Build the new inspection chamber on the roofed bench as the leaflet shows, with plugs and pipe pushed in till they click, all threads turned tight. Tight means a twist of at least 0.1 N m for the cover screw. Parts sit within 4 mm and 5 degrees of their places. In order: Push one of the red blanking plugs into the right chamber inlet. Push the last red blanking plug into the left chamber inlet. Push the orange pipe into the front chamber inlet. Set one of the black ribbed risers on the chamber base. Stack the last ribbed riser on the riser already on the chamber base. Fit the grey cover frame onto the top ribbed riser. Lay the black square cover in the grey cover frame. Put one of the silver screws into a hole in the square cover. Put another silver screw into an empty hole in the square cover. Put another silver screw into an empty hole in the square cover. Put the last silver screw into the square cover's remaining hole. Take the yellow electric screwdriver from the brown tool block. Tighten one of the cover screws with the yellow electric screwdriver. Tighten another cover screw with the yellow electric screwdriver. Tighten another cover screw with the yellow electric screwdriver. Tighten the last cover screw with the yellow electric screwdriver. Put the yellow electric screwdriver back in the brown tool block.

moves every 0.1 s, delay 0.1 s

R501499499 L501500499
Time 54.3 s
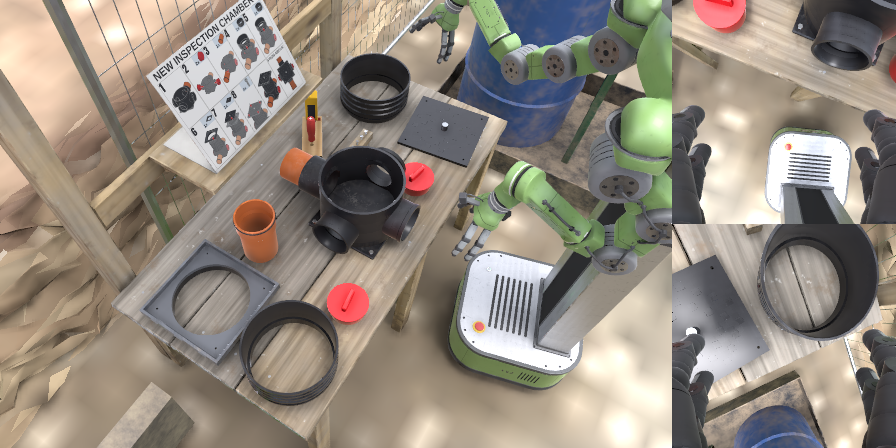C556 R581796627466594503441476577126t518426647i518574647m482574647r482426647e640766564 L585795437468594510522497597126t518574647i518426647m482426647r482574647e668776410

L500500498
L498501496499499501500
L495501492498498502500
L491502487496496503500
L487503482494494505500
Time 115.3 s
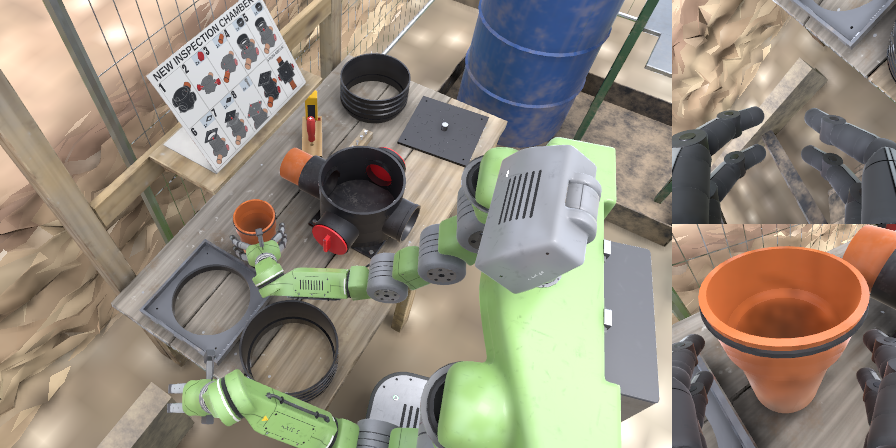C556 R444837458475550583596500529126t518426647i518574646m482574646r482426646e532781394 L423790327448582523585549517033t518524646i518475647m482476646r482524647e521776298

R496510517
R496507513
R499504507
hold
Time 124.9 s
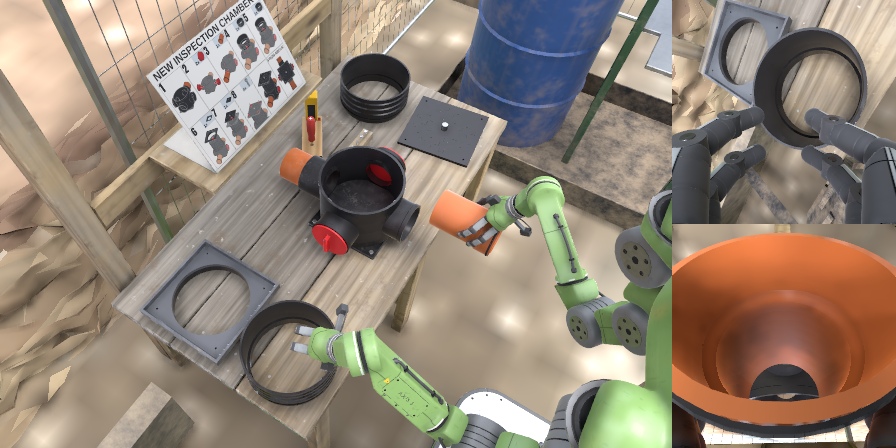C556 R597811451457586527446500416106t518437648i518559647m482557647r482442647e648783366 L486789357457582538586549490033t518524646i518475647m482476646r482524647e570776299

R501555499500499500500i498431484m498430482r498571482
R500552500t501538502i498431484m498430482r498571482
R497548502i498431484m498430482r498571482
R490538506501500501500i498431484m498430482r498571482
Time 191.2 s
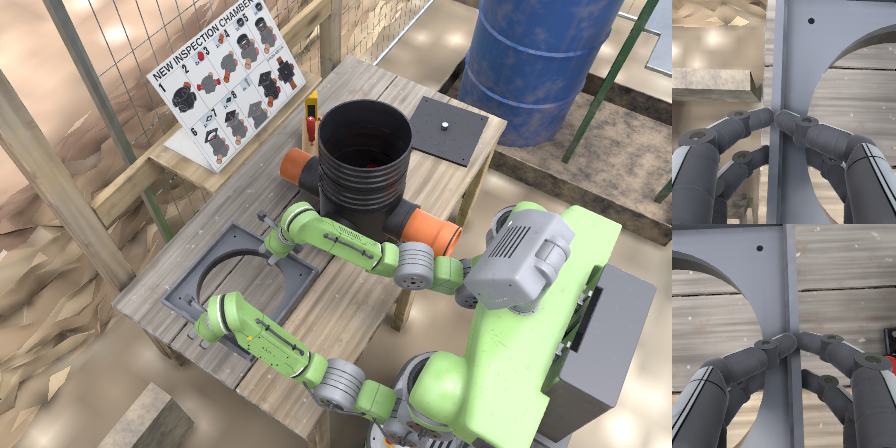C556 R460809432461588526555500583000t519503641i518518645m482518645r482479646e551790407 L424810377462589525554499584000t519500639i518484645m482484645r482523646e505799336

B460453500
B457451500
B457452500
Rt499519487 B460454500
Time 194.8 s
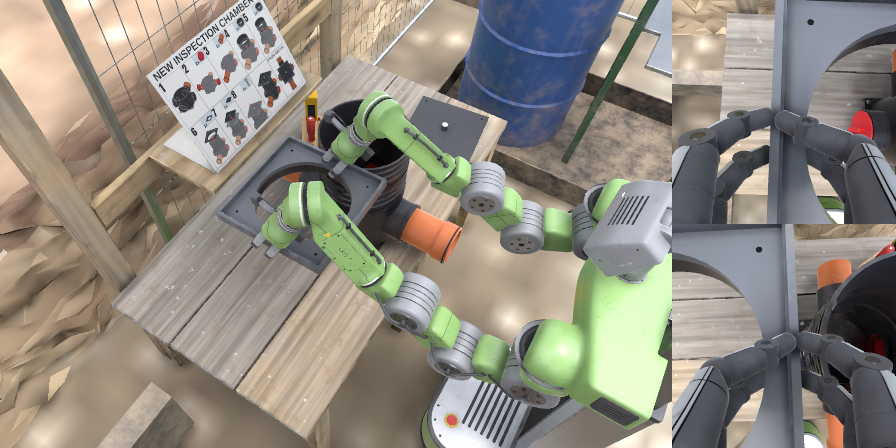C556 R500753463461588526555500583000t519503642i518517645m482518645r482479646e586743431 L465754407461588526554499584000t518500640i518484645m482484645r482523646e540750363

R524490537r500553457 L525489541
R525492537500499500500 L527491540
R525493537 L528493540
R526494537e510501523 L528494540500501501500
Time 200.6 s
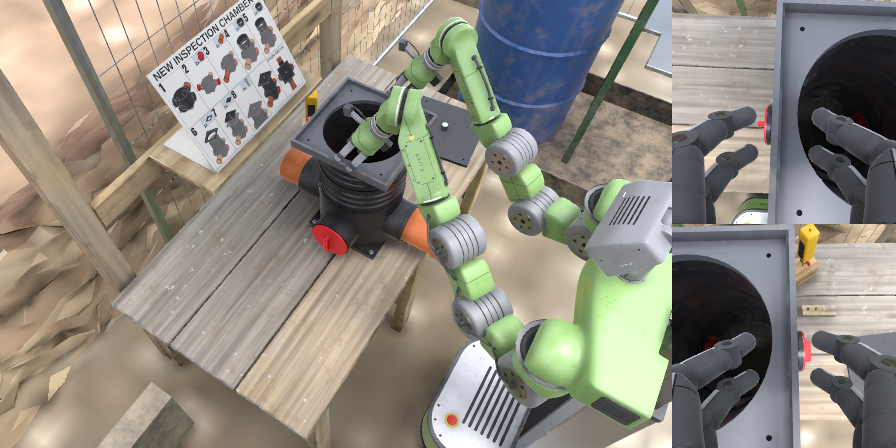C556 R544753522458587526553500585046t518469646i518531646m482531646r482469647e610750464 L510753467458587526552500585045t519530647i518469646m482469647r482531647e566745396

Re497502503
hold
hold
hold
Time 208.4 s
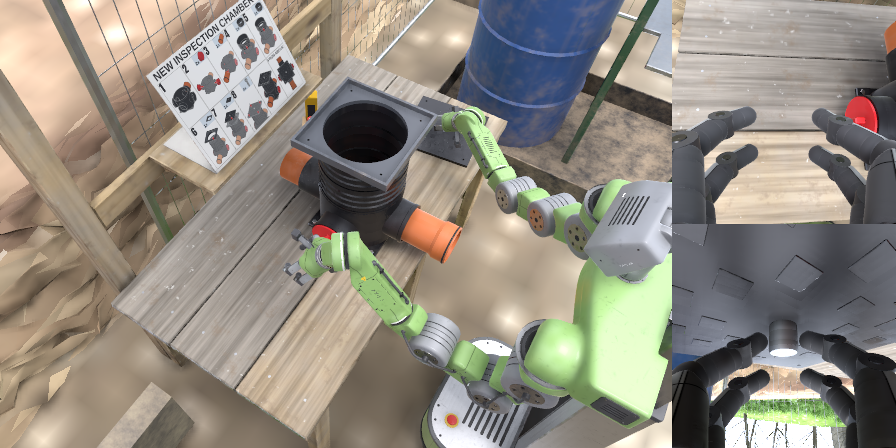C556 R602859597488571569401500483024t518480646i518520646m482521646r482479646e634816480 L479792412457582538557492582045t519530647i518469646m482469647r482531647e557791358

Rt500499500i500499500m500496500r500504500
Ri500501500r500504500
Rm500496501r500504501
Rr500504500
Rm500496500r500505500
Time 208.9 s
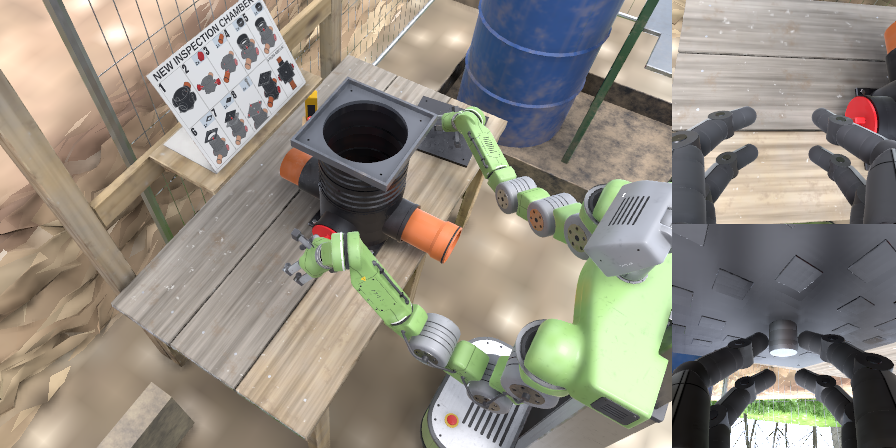C556 R602859597488571569401500483024t518480646i518520647m482517646r482485646e634816480 L479792412457582538557492582045t519530647i518469646m482469647r482531647e557791358

Rm500494500r500505500
Rr500505500
Rm500495500r500505500
Rm500494500r500505500
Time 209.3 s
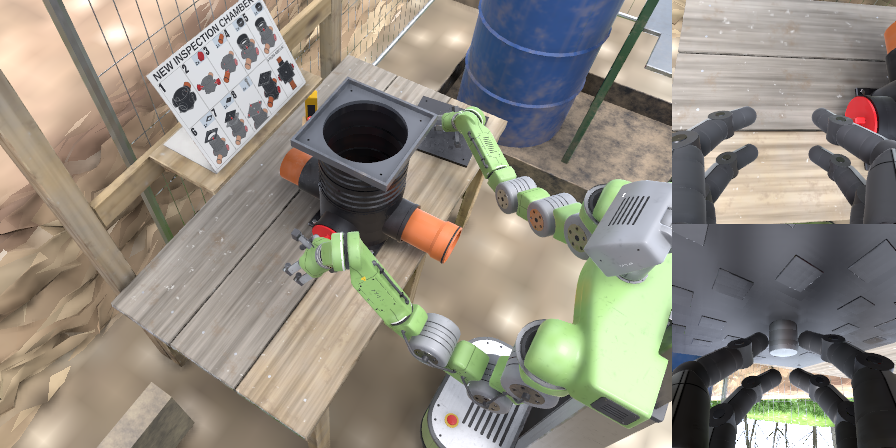C556 R602859597488571569401500483024t518480646i518520647m482511647r482490647e634816480 L479792412457582538557492582045t519530647i518469646m482469647r482531647e557791358

Rm500494500r500504500
Rt500506498i500491497m500491496r500508496
Rt500522491i500468485m500471481r500530481
Rt501500500i500498499m500496498r500503498
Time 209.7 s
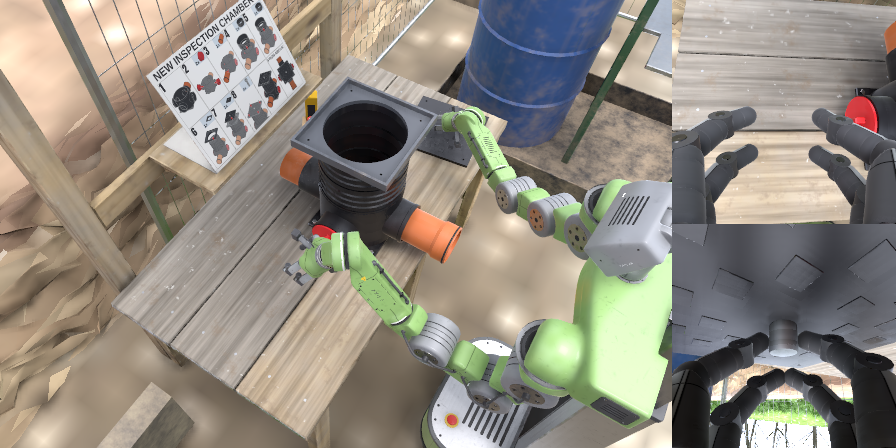C556 R602859597488571569401499483020t518482646i518518646m482506647r482494646e634816480 L479792412457582538557492582045t519530647i518469646m482469647r482531647e557791358

Rt500515494i500478490m500475486r500524486
Rt500529484i500460474m500459468r500541468
Rt500537476i500450462m500451454r500549454
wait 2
R500494498
R500485498t500535478
R499474499 L501499498
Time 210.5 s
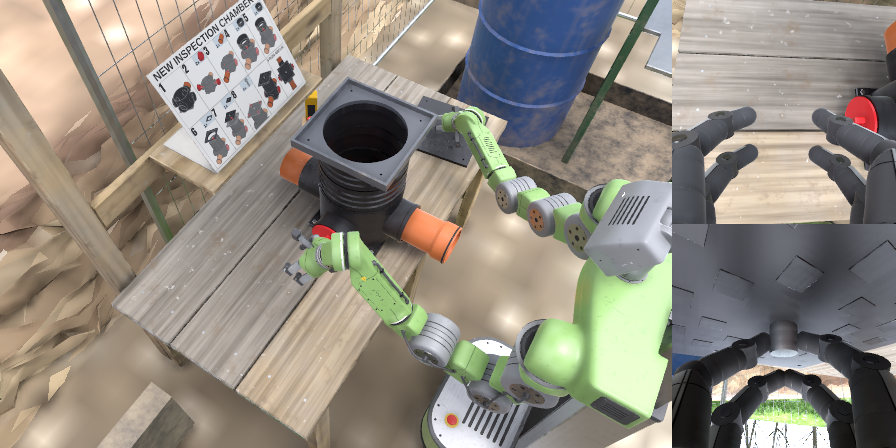C556 R602859597488571569401500483016t518484645i518516645m482504646r482496645e634816480 L479792412457582538557492582045t519530647i518469646m482469647r482531647e557791358

R498463500
R497459497
R495458496
R494461497500501500500
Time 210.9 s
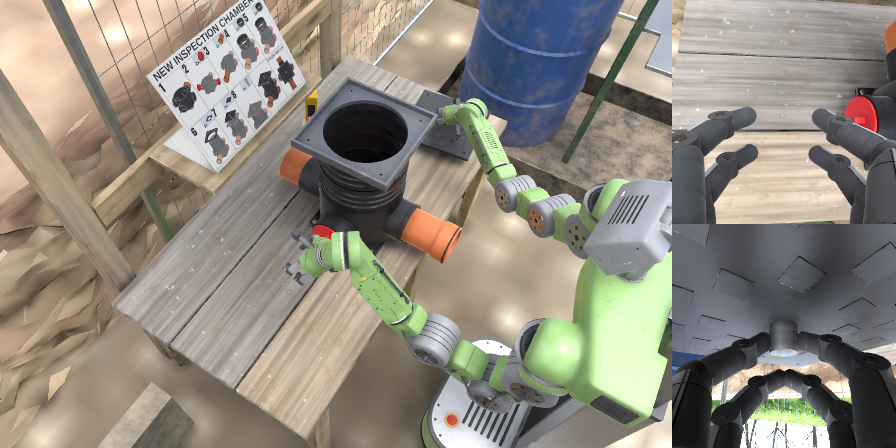C556 R601848597488571569401500483016t519484645i518516645m482504646r482496645e634815480 L479792412457582538557492582045t519530647i518469646m482469647r482531647e557791358

R495469497
R497479497
hold
hold
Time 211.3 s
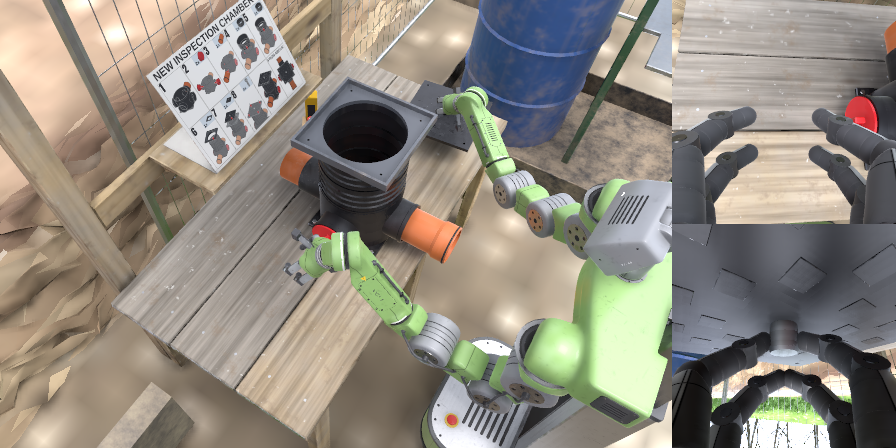C556 R599837596488571569401500484016t519484645i518516645m482504646r482496645e632811482 L479792412457582538557492582045t519530647i518469646m482469647r482531647e557791358

hold
R500486497
R498474496
R497460495
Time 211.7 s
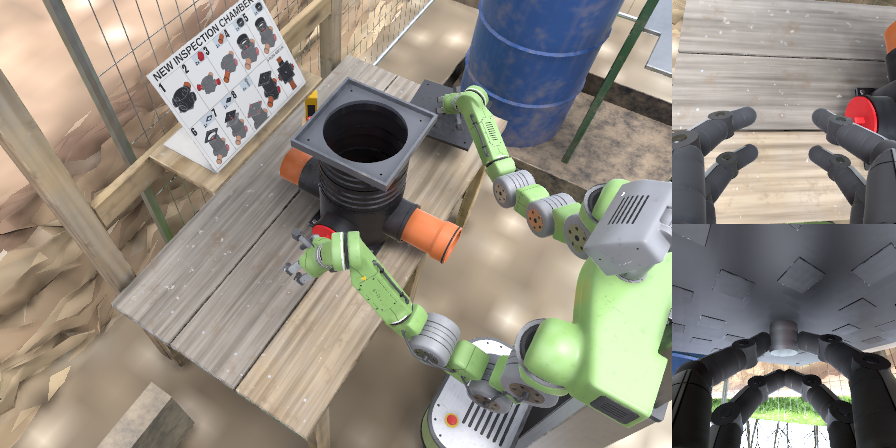C556 R599836596488571569401500484016t519484645i518516645m482504646r482496645e632811482 L479792412457582538557492582045t519530647i518469646m482469647r482531647e557791358

R496453494500501500500
R496445494
R495442494500501500500
R495441494
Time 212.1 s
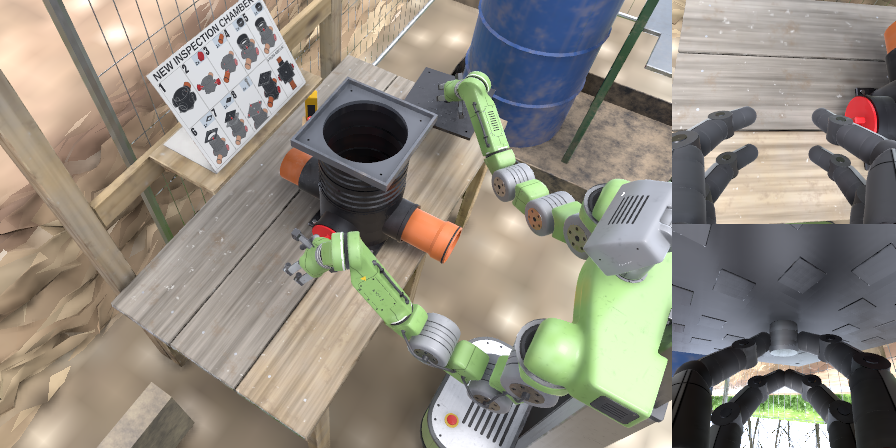C556 R597818595489571570401500485016t519484645i518516645m482504646r482496645e629805484 L479792412457582538557492582045t519530647i518469646m482469647r482531647e557791358

R495440493500501500500
R495440493
R495441493
R495441492500501500500
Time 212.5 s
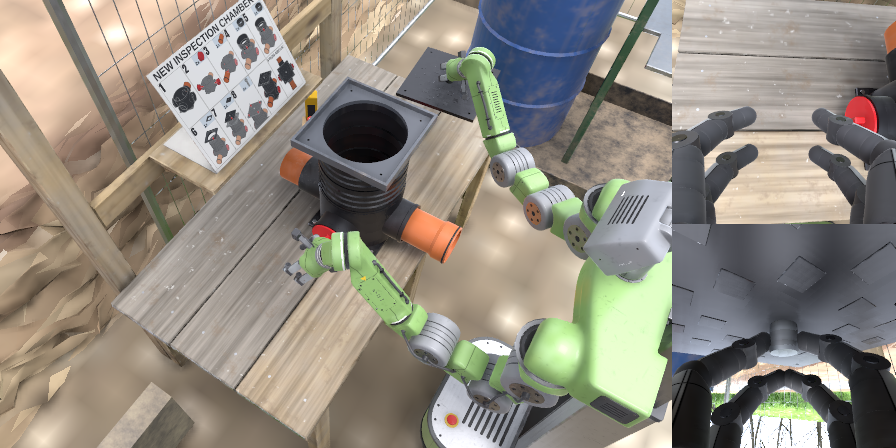C556 R595795593490571570401500486016t519484645i518516645m482504646r482496645e626792488 L479792412457582538557492582045t519530647i518469646m482469647r482531647e557791358

R493442490
R490442487500501500500
R488445483
R484448477500501500500
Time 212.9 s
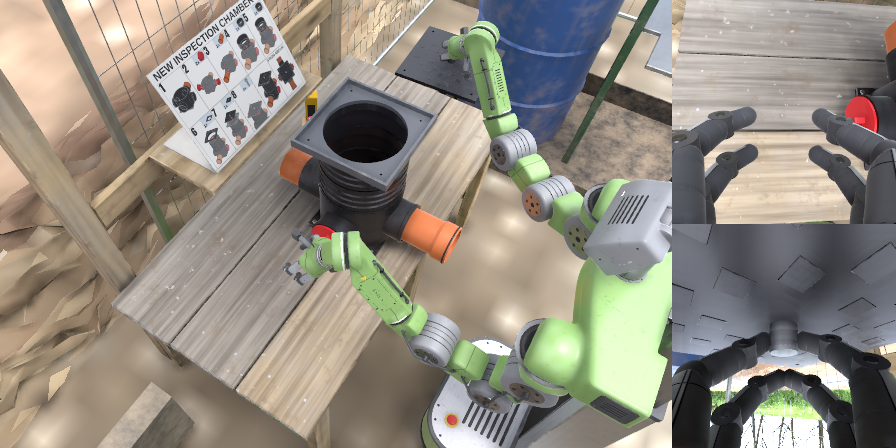C556 R592773590491571570401500487016t519484645i518516645m482504646r482496645e622776490 L479792412457582538557492582045t519530647i518469646m482469647r482531647e557791358

R480452472i501451463
R476458467500501500500i501451463
R473463463i501451463e477482487
R470471459500501500500i501451463
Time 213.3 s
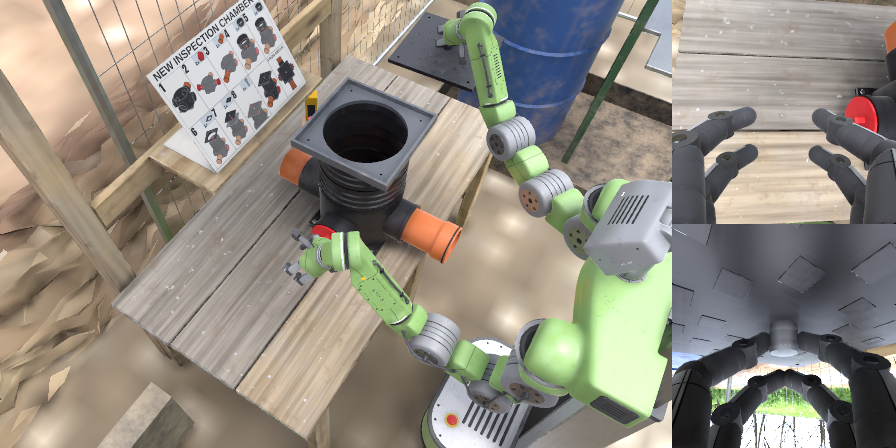C556 R584754580492571570401500488016t519484645i518516645m482504646r482496645e616763487 L479792412457582538557492582045t519530647i518469646m482469647r482531647e557791358

R469476457i501451463
R467482456500501501500i502451462
R467486455i502451462
R467489454499501500500i502451462
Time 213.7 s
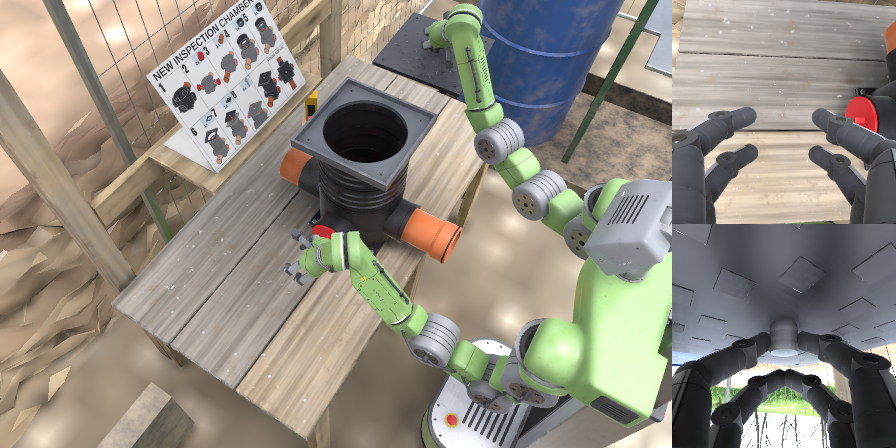C556 R571744564492570571401500489016t519484645i518516645m482504646r482496645e606759480 L479792412457582538557492582045t519530647i518469646m482469647r482531647e557790358

R467489454i502451463
R467488454i502451463
R467488454500501500500i502451463
R467489454i502451462
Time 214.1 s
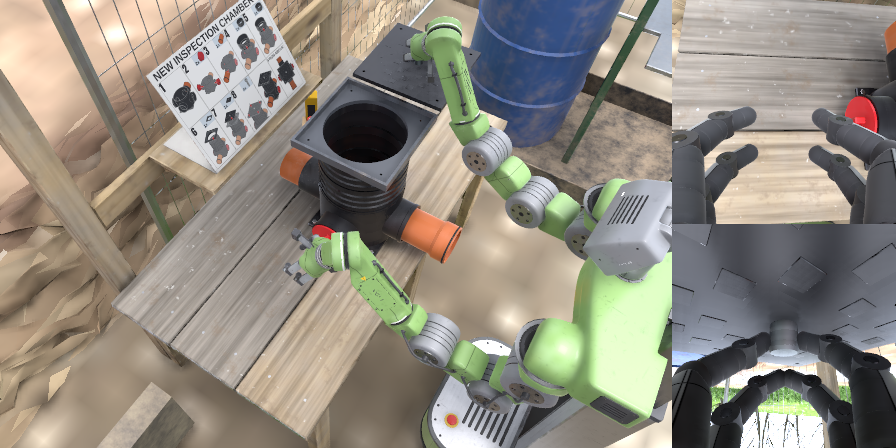C556 R556741546493571570400500490016t519484645i518516645m482504646r482496645e596757469 L479792412457582538557492582045t519530647i518469646m482469647r482531647e557790358

R467488455500501500500i502451462
R467488455i502451462
R467489454499501500500i502451462
R468492454t499535478i502451462
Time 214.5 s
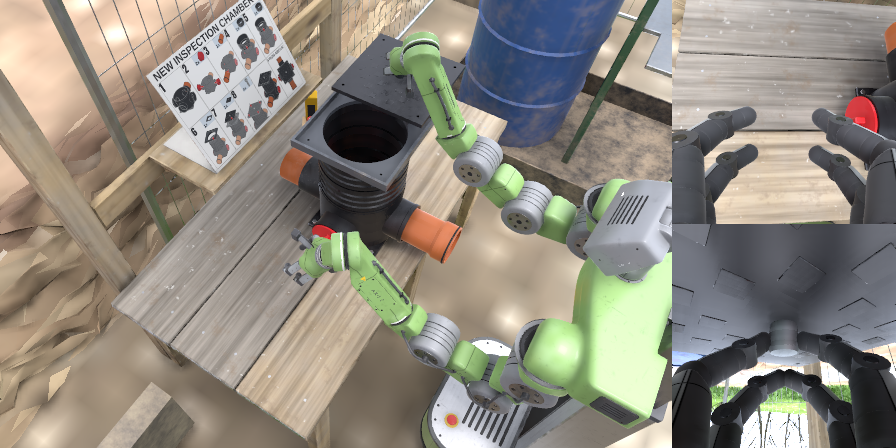C556 R542737528494570571400500492016t519484645i518516645m482504646r482496645e588752457 L479792412457582538557492582045t519530647i518469646m482469647r482531647e557790358

R468496455i502451462
R469505457500500501500i502451462e484498474 Le498501501
R471513461i502451462
R479522471i502451462
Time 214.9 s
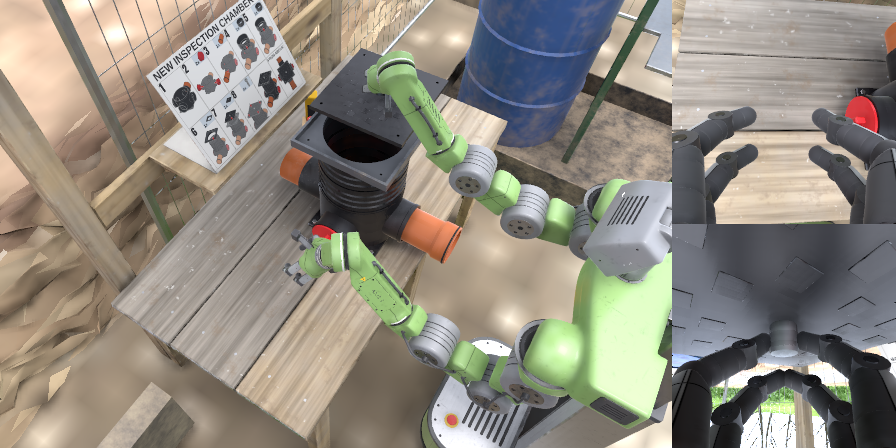C556 R528737510495571570400500493016t518484645i518516645m482504646r482496645e582747445 L479792412457582538557492582045t519530647i518469646m482469647r482531647e557791358

R488526482i502451462
R496524492i502451462
R500517497500501500500i502451462
R502508499i502451462
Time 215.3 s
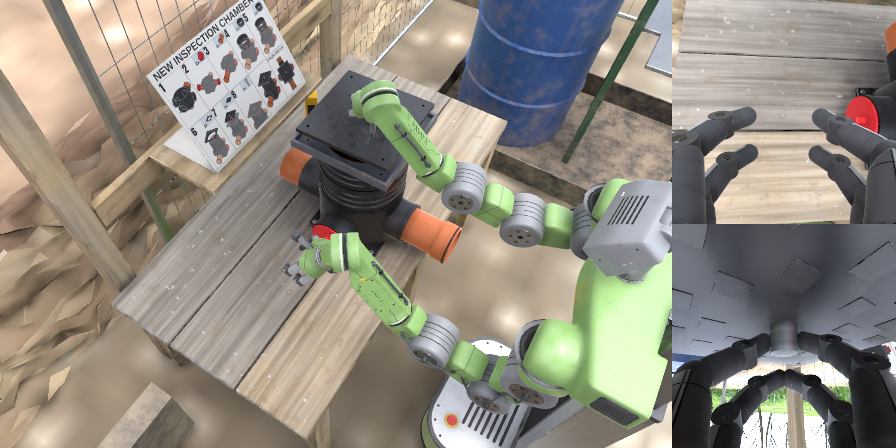C556 R521747501495571571400499493016t518484645i518516645m482504646r482496645e578755440 L479792412457582538557492582045t519530647i518469646m482469647r482531647e557791358

Ri502451462
R503497498i502451462
Ri502451462
Ri502451462
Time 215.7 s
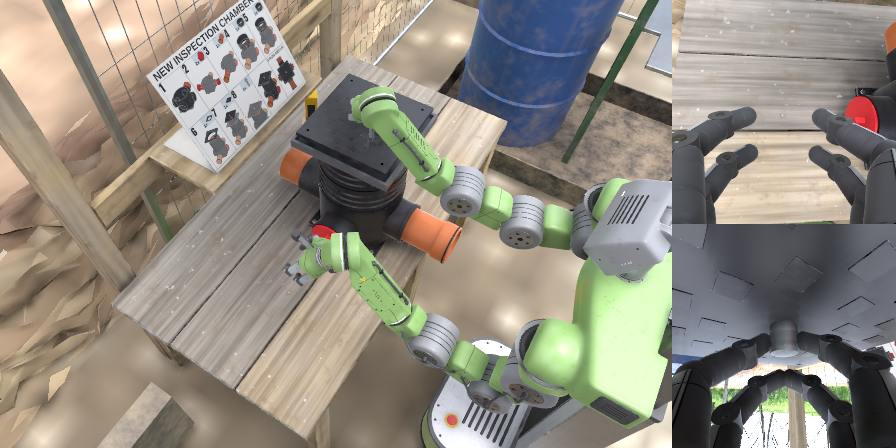C556 R521750501495570571400500494016t518484645i518516645m482504646r482496645e578758439 L479792412457582538557492582045t519530647i518469646m482469647r482531647e557791358

Ri502451462
Ri502451462
R503497499i502451462
R503497500i502451462
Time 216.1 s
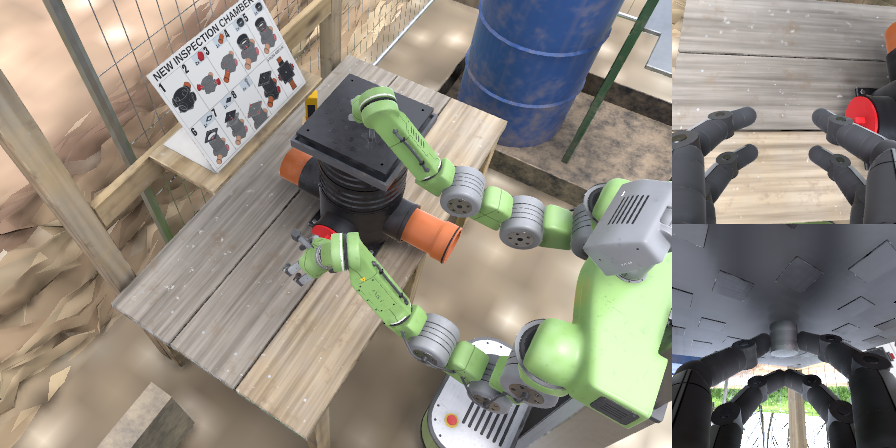C556 R521750501495571571400500494016t518484645i518516645m482504646r482496645e578758439 L479792412457582538557492582045t519530647i518469646m482469647r482531647e557791358

Ri502451462
Ri502451462
Ri502451462
Ri502451462
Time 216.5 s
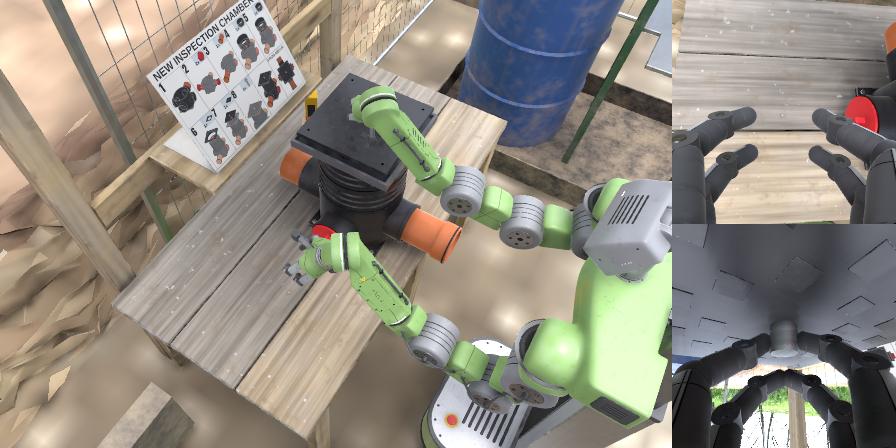C556 R521750502495571571400500494016t518484645i518516645m482504646r482496645e578758440 L479792412457582538557492582045t519530647i518469646m482469647r482531647e557791358

R502499498i502451462
R503504496499500502500i502451462
R503507496i502451462
R503508497i502451462
